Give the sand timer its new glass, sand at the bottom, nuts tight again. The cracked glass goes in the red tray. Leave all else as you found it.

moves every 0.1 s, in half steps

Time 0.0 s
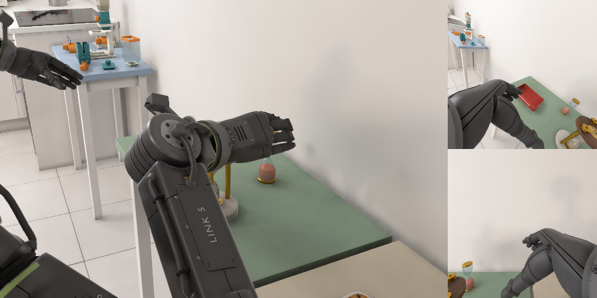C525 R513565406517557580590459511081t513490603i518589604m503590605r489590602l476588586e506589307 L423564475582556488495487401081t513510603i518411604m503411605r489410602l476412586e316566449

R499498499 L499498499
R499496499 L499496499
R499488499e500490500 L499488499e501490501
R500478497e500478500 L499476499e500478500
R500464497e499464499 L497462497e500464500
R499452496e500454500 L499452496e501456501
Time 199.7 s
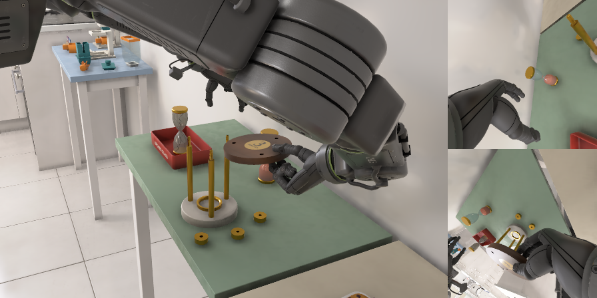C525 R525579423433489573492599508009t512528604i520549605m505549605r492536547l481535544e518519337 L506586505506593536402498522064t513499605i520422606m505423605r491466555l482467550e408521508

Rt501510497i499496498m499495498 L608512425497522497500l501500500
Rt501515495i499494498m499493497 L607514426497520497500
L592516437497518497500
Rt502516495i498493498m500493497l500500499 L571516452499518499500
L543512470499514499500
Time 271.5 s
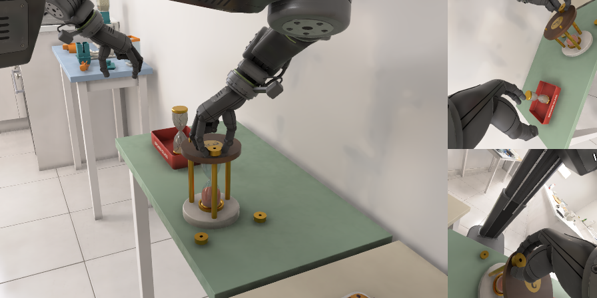C525 R499586443500600499402500480025t512521605i520559605m505558605r492534555l482533550e526509386 L442568508497595531400500490050t513493605i520429606m505430605r492466556l482468550e350508513

R499498499501504499500t501504499i500497500m500497500
R499500499501510499500t501509498i499496499m500496499r500500498l500500498e501494499
R500500497501538499500t501513497i499495498m500496498
R500498497500572500500r500500498
R500498497500600500500i499494498m500495498r500500498l501500498e512492425
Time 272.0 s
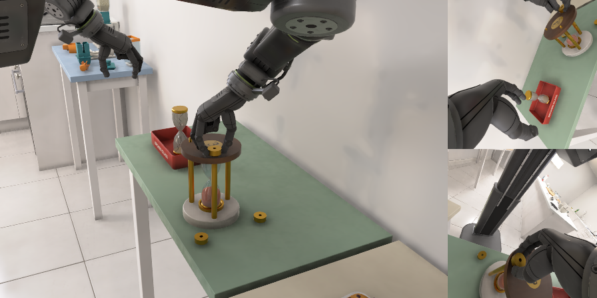C525 R499586443501600500400501498021t512523604i520556605m505556605r492534553l482533548e527508382 L442568508497595531400500490050t513493605i520429606m505430605r492466556l482468550e350508513

R500498497501610501500m500494498r500500498
R499498499501602501500r500500498l501500498e507482429
R499498499501590501500r500500498l500500498
R499498499501578501500
R499498499501572499500t503509498i499495499m499495498r500500498l500500498
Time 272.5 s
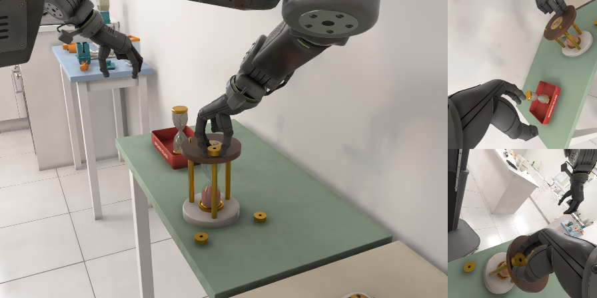C525 R499586443500600499422501563021t511523604i520556605m506556605r492534550l482533545e529505368 L442568508497595531400500490050t513493605i520429606m505430605r492466556l482468550e350508513

R500498500501568499500t503508498r500501498
R500498500500566500500i500496499m500496498l500501499e500488480
R500498500501566501500t501508498i500495499m500496499r500501499l500501499e497514467
R501498499501566501500m500497499
R501498499503568500500
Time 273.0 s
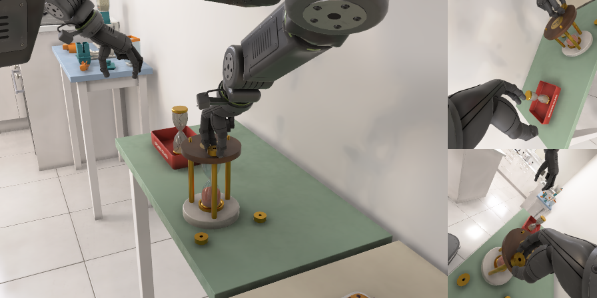C525 R499586443500600499459501591021t512523604i521556605m505556605r492535548l482534543e529504363 L442568508497595531400500490050t513493605i520429606m505430605r492466556l482468550e350508513

R499498499503564500500r499501499l500501499
R499498499503548500500
R500498500
hold
Rt504509498
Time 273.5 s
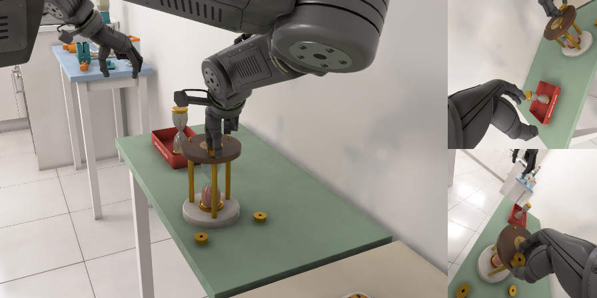C525 R499586443500600500488500599020t511523604i521556605m505555605r491536547l482535543e527511357 L442568508497595531400500490050t513493605i520429606m505430605r492466556l482468550e350508513

Rt504510498i498495499m500496499
Rt504512498i498494499
R499500499499516499500t503512497
R499500499499546499500
R499500499500558500500i499494498
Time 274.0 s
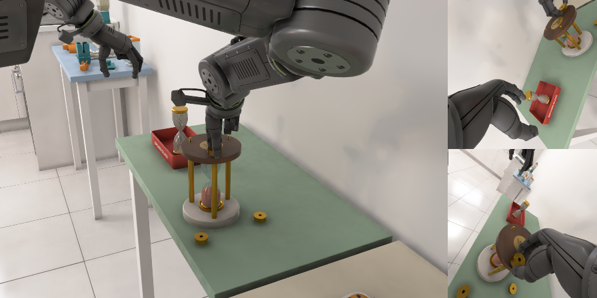C525 R499586443500600499496501600020t512523604i520556606m505555605r491536547l482535543e526512356 L442568508497595531400500490050t513493605i520429606m505430605r492466556l482468550e350508513

R500498500503546500500
hold
hold
hold
Rt505512497
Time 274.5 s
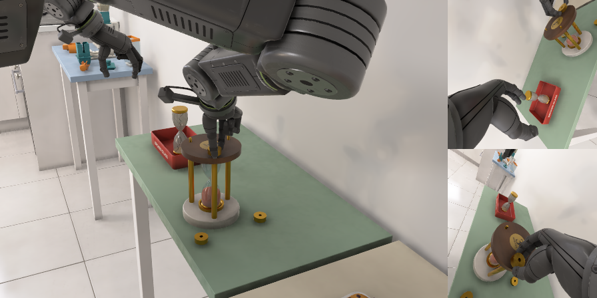C525 R499586443500600500516500599020t511523604i521555605m505555605r491536547l482535543e525517355 L442568508497595531400500490050t513493605i520429606m505430605r492466556l482468550e350508513

R499500499499506499500
R499500499499530499500
R497500500500556500500e494530520
R497498500500554500500
hold
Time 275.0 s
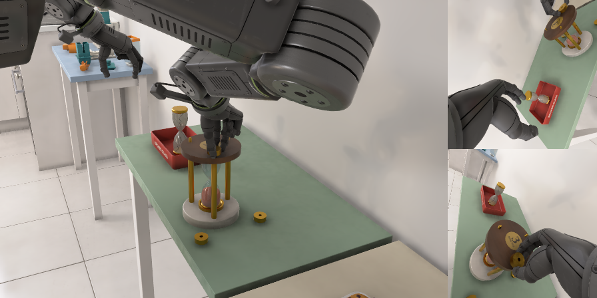C525 R499586443500600500540500592019t510523604i520556605m505554605r491536547l482535543e524520357 L442568508497595531400500490050t513493605i520429606m505430605r492466556l482468550e350508513

R497498500t507513497
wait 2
Rt506509498i499495499m500499500
Rt502503500i499498500
Rt500499500i500501500m500501500
R497496500t500499500m500502500
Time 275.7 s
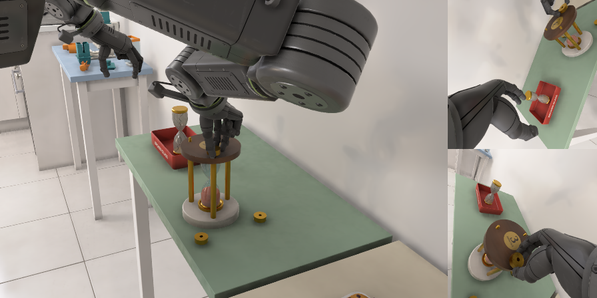C525 R499586443500600500543500590021t510521605i520557605m505554605r491536547l482535543e524521358 L442568508497595531401500490050t513493605i520429606m505430605r492466556l482468550e350508513

R497482497t500499500i500502500m500503500
R497466491500496500500t501498500i500503500m500503500
R498462469500490500500t501494500i500506500m500506500r500499501l500499501
R499470441500482500500t502489500i500511500m500511501r500499504
R497496412500476500500i500508500m500510501r500499503l501498504
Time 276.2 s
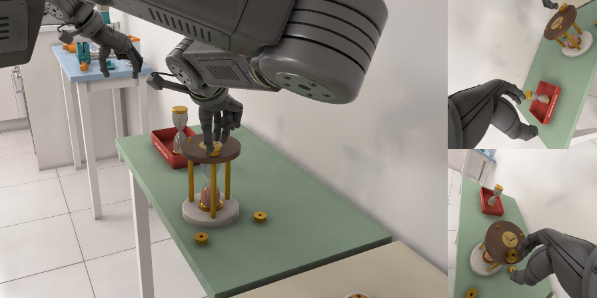C525 R499580438500600500537500593039t511513605i521566605m505564605r491535550l481534544e524517353 L442568508497595531400500490050t513493605i520429606m505430605r492466556l482468550e350508513

R494522401500472500500m500507500r500499506
R488556415500470500500t501498500l501499505
R483584442500470500500
R476608478500474500500r500500502l500500502
R473626504499478501500l500500501e495560541
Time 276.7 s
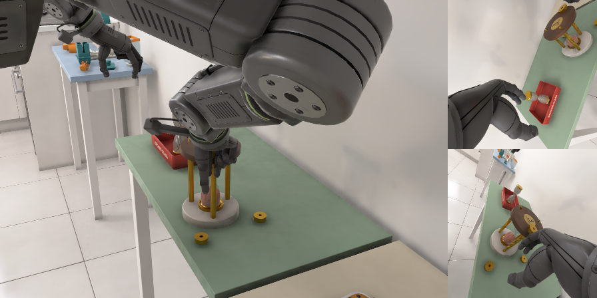C525 R496595425501600500518500598046t512510605i521568605m505568605r491534555l482533549e521516340 L442568508497595531400500490050t513493605i520429606m505430605r492466556l482468550e350508513

R473632518499482501500l500500501e493572556
R475630521500486500500e489574558
R483606514
R487578507
R494548503
